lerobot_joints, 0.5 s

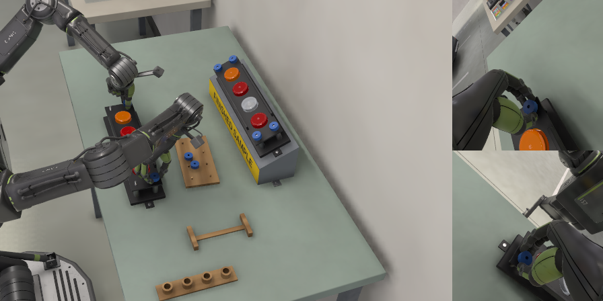R joints 114 18 -119 64 139 -115 -146, 467 -166 73, 0 0 -100, -99 -12 0, 17, tips 15 31 123, 23 62 124, 6 63 124, -10 40 63, -21 40 57. L joints 131 15 -128 95 109 -98 145, 469 164 72, -1 0 -100, -9 -100 0, 16, tips 14 -31 124, 23 -63 125, 6 -62 125, -10 -40 63, -21 -39 56. Torso joints 301. Base. Camera 211 -1257 1261, 28 66 -70, 94 -35 5
{"right_j1.pos": 114.2, "right_j2.pos": 18.4, "right_j3.pos": -118.7, "right_j4.pos": 63.8, "right_j5.pos": 139.3, "right_j6.pos": -114.6, "right_j7.pos": -146.0, "right_grip.pos": 17, "right_thumb_x.pos": 15.3, "right_thumb_y.pos": 30.8, "right_thumb_z.pos": 123.4, "right_index_x.pos": 23.3, "right_index_y.pos": 61.6, "right_index_z.pos": 124.0, "right_middle_x.pos": 5.7, "right_middle_y.pos": 63.4, "right_middle_z.pos": 123.7, "right_ring_x.pos": -9.7, "right_ring_y.pos": 40.3, "right_ring_z.pos": 62.7, "right_little_x.pos": -21.3, "right_little_y.pos": 39.7, "right_little_z.pos": 56.6, "left_j1.pos": 130.5, "left_j2.pos": 15.1, "left_j3.pos": -128.0, "left_j4.pos": 95.0, "left_j5.pos": 109.1, "left_j6.pos": -97.6, "left_j7.pos": 145.3, "left_grip.pos": 17, "left_thumb_x.pos": 14.3, "left_thumb_y.pos": -31.2, "left_thumb_z.pos": 123.6, "left_index_x.pos": 23.4, "left_index_y.pos": -63.4, "left_index_z.pos": 125.4, "left_middle_x.pos": 5.9, "left_middle_y.pos": -61.5, "left_middle_z.pos": 124.6, "left_ring_x.pos": -9.7, "left_ring_y.pos": -40.3, "left_ring_z.pos": 63.0, "left_little_x.pos": -21.3, "left_little_y.pos": -39.4, "left_little_z.pos": 56.4, "t1.pos": 300.7, "forward.pos": 0.0, "left.pos": 0.0, "turn_left.pos": 0.0}

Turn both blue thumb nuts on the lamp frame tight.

{"right_j1.pos": 112.8, "right_j2.pos": 34.1, "right_j3.pos": -112.2, "right_j4.pos": 73.0, "right_j5.pos": 146.9, "right_j6.pos": -93.4, "right_j7.pos": -98.9, "right_grip.pos": 2, "right_thumb_x.pos": 17.5, "right_thumb_y.pos": 56.4, "right_thumb_z.pos": 113.7, "right_index_x.pos": 21.9, "right_index_y.pos": 50.8, "right_index_z.pos": 121.0, "right_middle_x.pos": 5.8, "right_middle_y.pos": 52.4, "right_middle_z.pos": 119.6, "right_ring_x.pos": -9.6, "right_ring_y.pos": 40.9, "right_ring_z.pos": 57.3, "right_little_x.pos": -21.0, "right_little_y.pos": 40.7, "right_little_z.pos": 53.3, "left_j1.pos": 134.7, "left_j2.pos": 30.3, "left_j3.pos": -125.2, "left_j4.pos": 115.3, "left_j5.pos": 85.9, "left_j6.pos": -78.8, "left_j7.pos": 110.9, "left_grip.pos": 2, "left_thumb_x.pos": 18.3, "left_thumb_y.pos": -57.1, "left_thumb_z.pos": 113.6, "left_index_x.pos": 21.9, "left_index_y.pos": -48.3, "left_index_z.pos": 120.4, "left_middle_x.pos": 5.7, "left_middle_y.pos": -49.2, "left_middle_z.pos": 118.9, "left_ring_x.pos": -9.6, "left_ring_y.pos": -40.8, "left_ring_z.pos": 57.8, "left_little_x.pos": -20.7, "left_little_y.pos": -40.0, "left_little_z.pos": 53.1, "t1.pos": 300.2, "forward.pos": 0.0, "left.pos": -0.1, "turn_left.pos": 0.0}
